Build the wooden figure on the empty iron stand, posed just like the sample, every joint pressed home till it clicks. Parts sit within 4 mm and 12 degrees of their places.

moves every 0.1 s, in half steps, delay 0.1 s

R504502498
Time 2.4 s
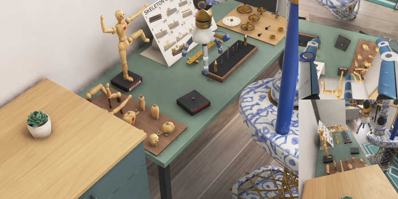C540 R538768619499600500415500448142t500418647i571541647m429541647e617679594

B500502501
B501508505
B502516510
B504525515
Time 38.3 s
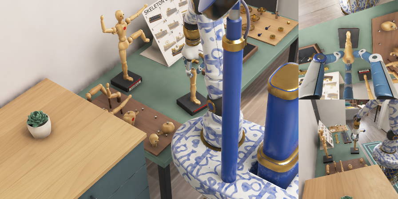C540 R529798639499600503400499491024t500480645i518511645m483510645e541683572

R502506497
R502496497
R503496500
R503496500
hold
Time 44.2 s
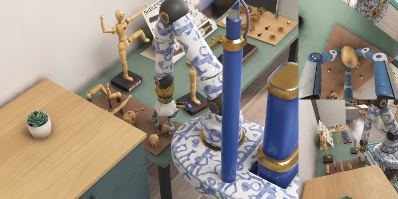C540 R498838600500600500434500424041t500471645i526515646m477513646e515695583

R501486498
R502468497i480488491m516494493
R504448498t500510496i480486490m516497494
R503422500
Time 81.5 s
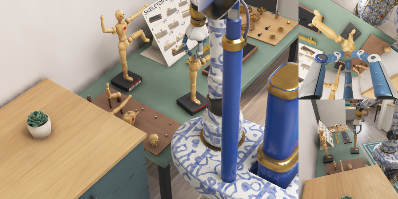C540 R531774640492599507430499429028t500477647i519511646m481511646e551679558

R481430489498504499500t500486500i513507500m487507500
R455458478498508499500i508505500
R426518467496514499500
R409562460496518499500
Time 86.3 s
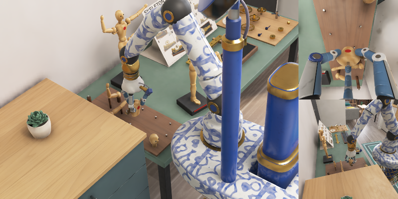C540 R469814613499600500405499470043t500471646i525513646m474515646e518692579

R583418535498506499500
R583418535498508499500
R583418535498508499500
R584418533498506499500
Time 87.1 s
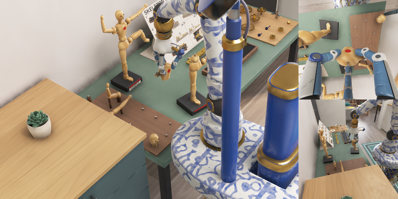C540 R503780628498600499402498479043t500471646i525513646m474515646e544680563

R585418536498508499500
R585418536498506499500
R585422536501506498500
R585430536501506498500
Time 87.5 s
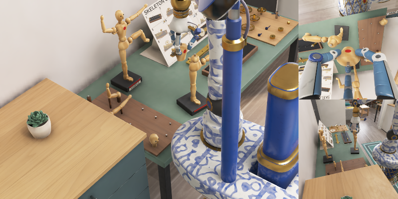C540 R520762635498600499401498484043t500471646i525514646m474515646e549679558

R569458527498506499500
R538502515
R514528505
R504526498
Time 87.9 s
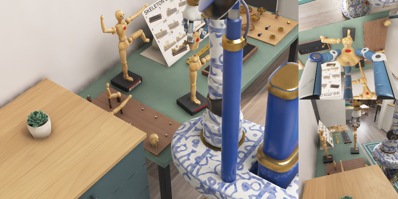C540 R531757640498600499401498487043t500471646i525514646m474515646e550679558

R502514497
hold
hold
Ri479493492
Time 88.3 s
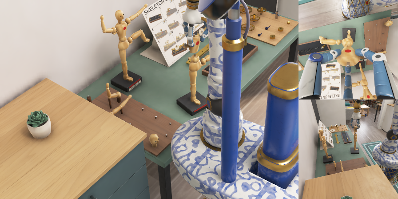C540 R531760640499600499401499487043t500471646i525514646m474515646e550679559

hold
hold
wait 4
R506502499
Rm522489491
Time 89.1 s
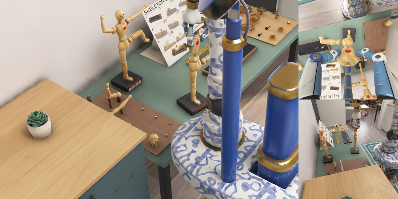C540 R531759640499600499401499487043t500471646i524515646m473515646e550679559

hold
hold
R505502496502502501500
R506506495504504501500
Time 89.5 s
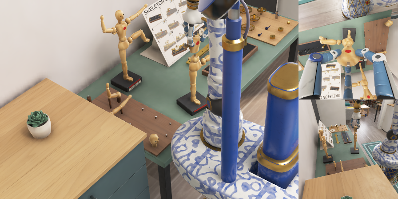C540 R531760640499600499401499487043t500472646i524515646m473515646e550679559

R509512494506506502500
R506516495505504503500
R505516496
R505514496
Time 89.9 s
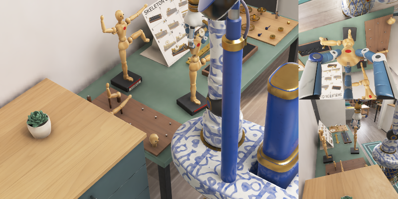C540 R532762640497600502401498490043t500472646i524515646m473515646e550679557

R504512498
R503510500
Ri480491491m522490490
hold
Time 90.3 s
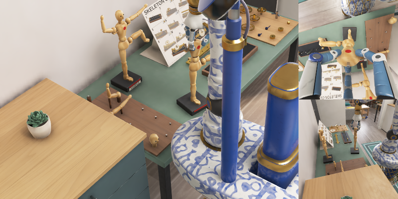C540 R532764640497600502401497490043t500472646i524515646m473515646e550679557

hold
R504508498t499521491i471486484m532484482
R504516498t499525489i467484480m536481478
R504520498t499525488i466483479m536481477
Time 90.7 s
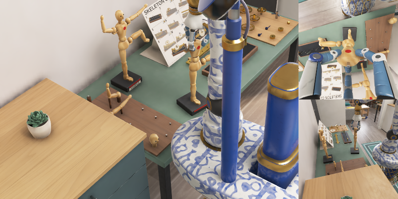C540 R532765640497600502401497490042t500472645i525514646m474516646e550679558

R502520497m536480477
Ri466484480m535481478
Rt500525488i468482480m534479479
R503504500
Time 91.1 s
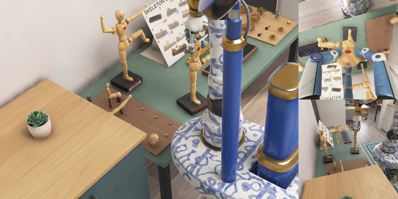C540 R532767639497600503401497490041t500474645i524514645m473516645e550679558

R503496500
R503494500
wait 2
R504498498t500519492i475488487m527484486
Rt500507498i491496497m510494497
Rt500499500i500501500m500500501
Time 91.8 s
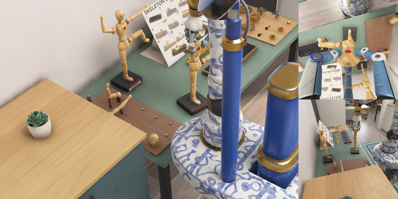C540 R532766640497600502401497490042t500473645i525512645m473516646e550679558

Rt500499500i501501500m499500500
Rt500498500i501501500m499500500
R501502498i501501499m499501499
Rt500494500i505503500m496502499
Rt500493500i506505500m495502499
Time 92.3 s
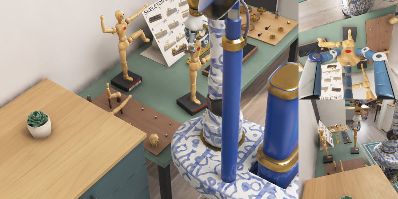C540 R532766640497600502401497490047t500470646i527514645m471518646e550679558

R504502498i505505501m497501500
R504498498t500497501
R504484498t500498501
R504462498
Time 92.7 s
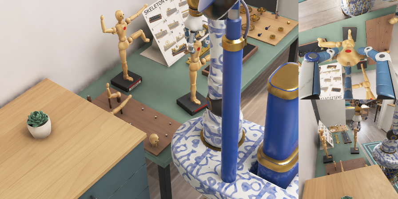C540 R532765639497600502401497490059t500463646i532518646m467519646e550679557

R503426500500502500500
R494404498
R461430489499510502500
R424474483495518504500
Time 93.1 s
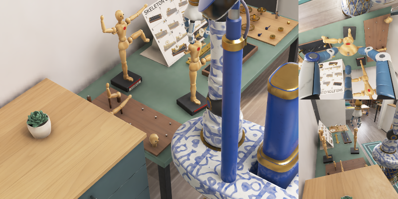C540 R532752639497600503400497491059t500462647i532519646m467519646e551679555

R402520479494524505500
R397554476494526505500
R395570475494526505500
R394570474494526508500
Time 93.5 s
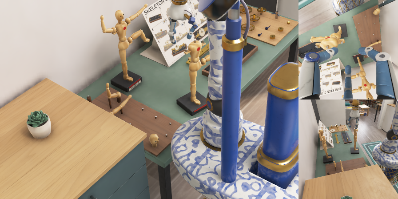C540 R510755635494600499401495509059t500462647i532519646m467519646e547679558

R394570476494526508500
R395570475493526507500
R394572474493526507500
R393572475494526505500
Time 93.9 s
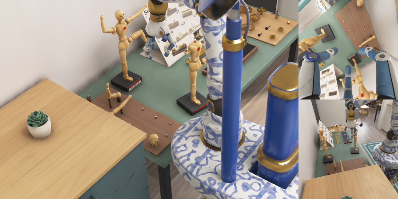C540 R487769630490599495404492528059t500462647i532519646m467519646e540681567

R394572476494526505500
R394572476493526507500
R395572475493526507500
R395572475494526505500
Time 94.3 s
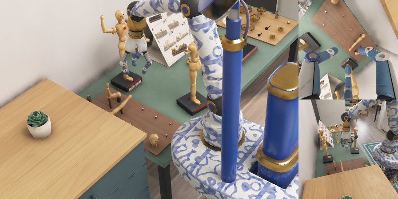C540 R467782626487599492410492544059t500462647i532519646m467519646e531685574

R394574476494526505500
R399578477493526507500
R418592481494520505500
R442606485495514504500
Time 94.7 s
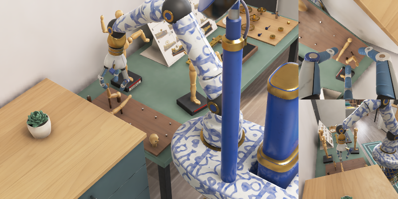C540 R445797621483598489420493560059t500462647i532519646m467519646e516694582

R470608491498508503500
R492598494
R502570497
R504542498
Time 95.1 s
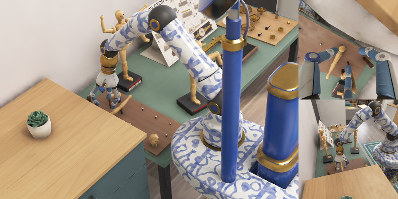C540 R436818619482598488425494565059t500462647i532519646m467519646e505705588

R504518501
hold
R503502500
hold
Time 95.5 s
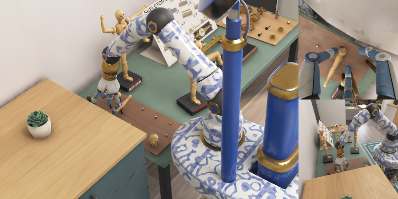C540 R437824619481597488425493565059t500462647i532519646m467519646e504708590

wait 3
R506512499502502501500t500502500i498499500m502499500
R508524499t500506499i494496499m506496499
R508530499502500501500t500501500i500500501m501500501
R507530497t500499500
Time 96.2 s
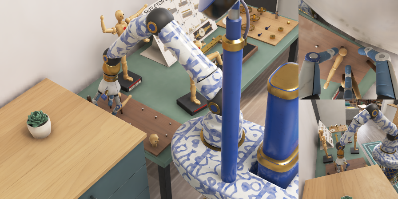C540 R437826619480597489425492566056t500464646i531518646m469518646e503708591

R504520498i503502501
Rt500498500
Rm499500500
hold
Rt500503500i497498500m503498500
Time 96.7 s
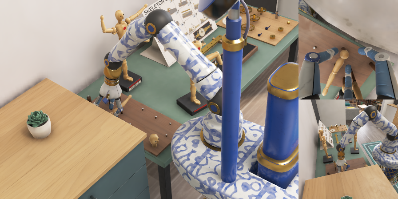C540 R438830619480597490425492565058t500463646i532519647m468518647e502710592

Rt500505500i495497500m505497500
hold
Rt500505500i495497500m505497500
Rt500504500i495497500m505497500
Rt500505500i495497500m505497500
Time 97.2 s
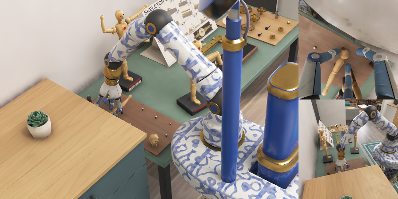C540 R438830619480597490425492565047t500468646i527516647m473515647e502710592

Rt500504500i495497500m505497500
Rt500499500i495497500m505497500
Rt500499500i495497500m505497500
Ri495497500m505497500
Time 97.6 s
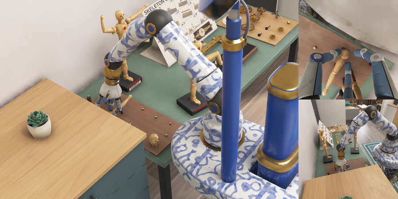C540 R438830619480597490425492565036t500471647i521512647m479512647e502710592

Ri495497500m505497500
Ri495497500m505497500
Ri495497500m506497500
Ri495497500m506497500
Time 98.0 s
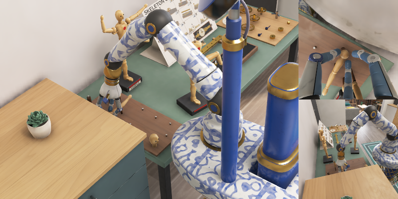C540 R438830619480597490425492565028t500470647i516509647m484509647e502710592

Ri495497500m506497500
Ri495497499m506497499
Ri495497499m506496499
Ri495497500m505497500
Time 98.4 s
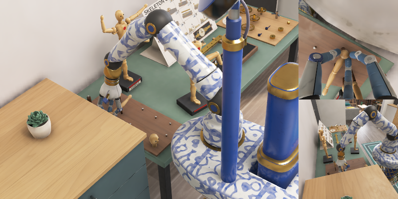C540 R438830619480597490425492565018t500470647i510505647m492505647e502710592

Rm501499500
Rt500505498i495497497m506496496
Rt500514495i486492489m516491488
Rt500522491i477487481m524486480
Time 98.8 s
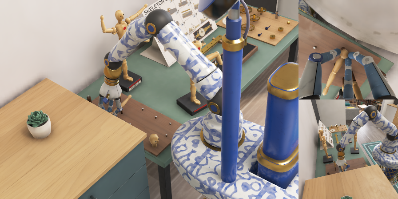C540 R437830619480597490425492565015t500470647i507504648m493504647e502710592

Rt500523490i476486480m525485479
Rt500522491
Rt500521491
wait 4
R500500497
hold
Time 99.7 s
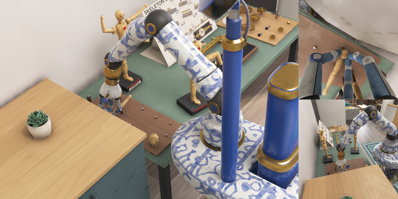C540 R438830619480597490425492565011t500472646i506504645m495503646e502710592

hold
hold
R502490497
R502478497
R501458498
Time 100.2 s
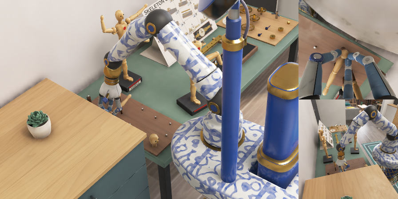C540 R437828619480597490425492565011t500472646i506504645m495503646e503709591

R503442500
R509416501
R518398503500502500500
R545396510500504500500
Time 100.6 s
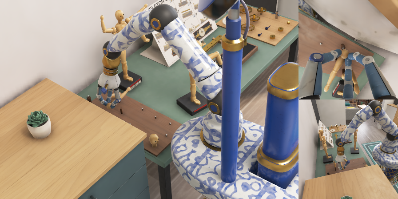C540 R438814620480597490425491566011t500472646i506504645m495503645e507703588

R570408518500504500500
R590422525498504499500
R599432526498506499500
R604436527498506499500
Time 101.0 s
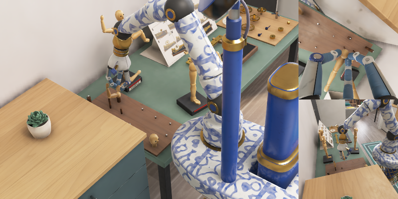C540 R455794625479597491428491569011t500472646i506504645m495503645e523690580

R605436528498506499500
R605436528498506499500
R604438530498506499500
R604438530500506497500
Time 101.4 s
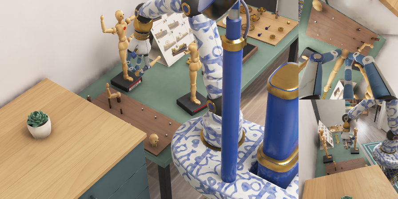C540 R476780631478597491431491572011t500472646i506504645m495503645e536684573

R604436530500506497500
R604436527498506499500
R605436528498506499500
R606438531500506497500
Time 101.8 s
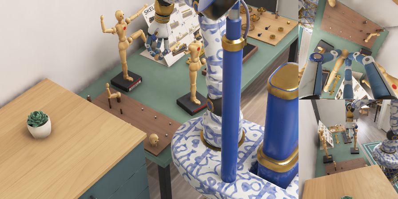C540 R494768636478597492434491575011t500472646i506504645m495503645e542681568

R604438530500506497500
R605438528498506499500
R607438529500506500500
R606438531500506500500
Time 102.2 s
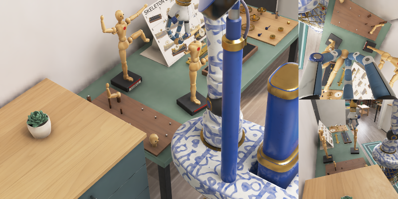C540 R518753643477597493438491578011t500472646i506504645m495503645e548680564

R604444530498506499500
R595476526500506497500
R580510522500504497500
R548536512
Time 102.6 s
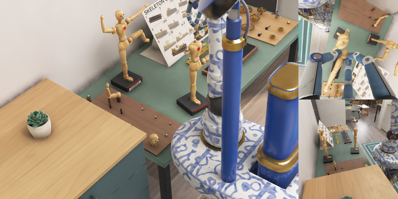C540 R537747649478597494441491580011t500472646i506504645m495503645e551681568

R519544504
R504536498
R504522498
R504510498
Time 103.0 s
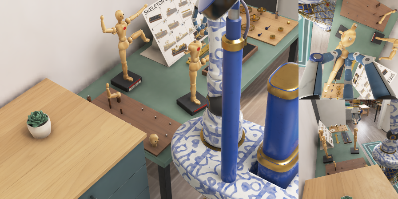C540 R539754650478597494441492580011t500472646i506504645m495503645e551681570

hold
hold
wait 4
R503504500501502498500
R503506500501504496500
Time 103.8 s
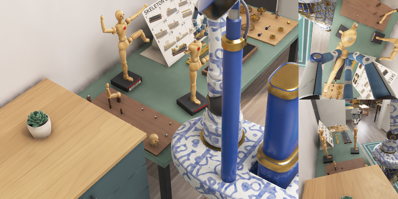C540 R539754649478597494441492580011t500472646i506504645m495503645e551681570

R503506500500506493500
R503508500500506490500
R503512500500506490500
R503516500501504491500
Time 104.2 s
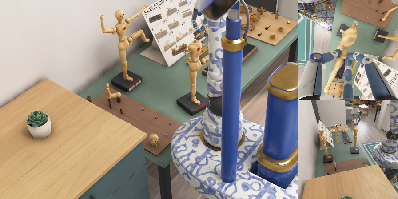C540 R539756650483598495443495582011t500472646i506504645m495503645e550681569

R504520498
R502522497500500497500
R504520498
R504516498
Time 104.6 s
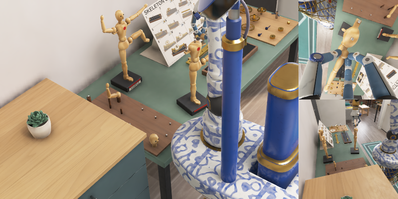C540 R539760650487599495445497583011t500472646i506503645m495503645e549681570

R504512498
R502510497
hold
hold
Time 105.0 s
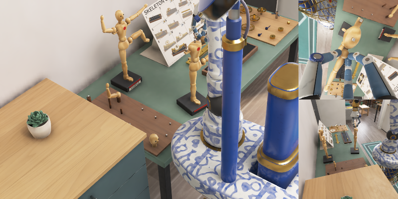C540 R539762650487599495445497583011t500472646i506503645m495503645e549681570

R503502500
R503502500
hold
hold
R504506498t500526487i472484474m529483473
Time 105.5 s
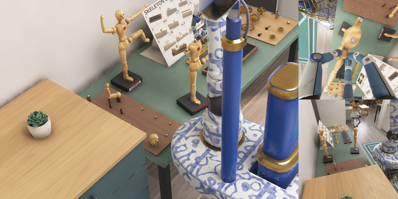C540 R539762650487599495445497583011t500472646i506503645m495503645e549681570

R504512498t500527486i470483472m530482471
R504516498t500528486
R503518500
R504520498t500527487
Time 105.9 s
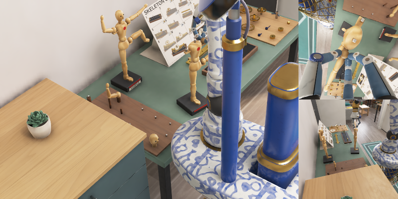C540 R539764650487599495445497583010t500473645i506504645m496503645e549682571

R501524498m530482471
hold
R500518497
R498506496
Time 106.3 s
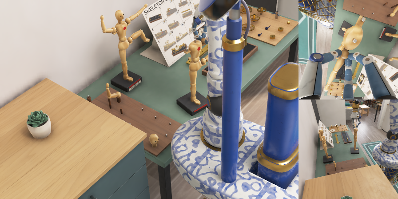C540 R540764650487599495445497583010t500473645i506504645m496503645e549682571

R498496496
R500496497
R502496497
hold
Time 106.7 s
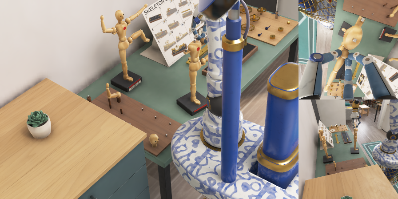C540 R539764650487599495445497583010t500473645i506504645m496503645e549682571

hold
R504500498t500521491i476486480m524486480
R504502498t500507498i491495495m509495495
Rt500499500i501500500m499500500
Rt500499500i501501500m499501500
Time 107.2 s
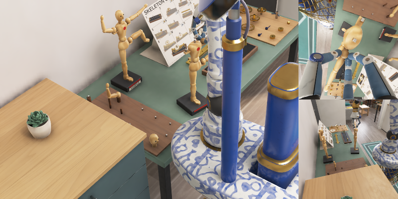C540 R539764650487599495445497583013t500472646i507504646m495504646e549682571

Rt500499499i501501499m499501499
Rt500499499i501501499m499501499
Rt500495500i506503500m494503500
Rt500486501i516509501m484509501
Rt500486501i521511501m478512501
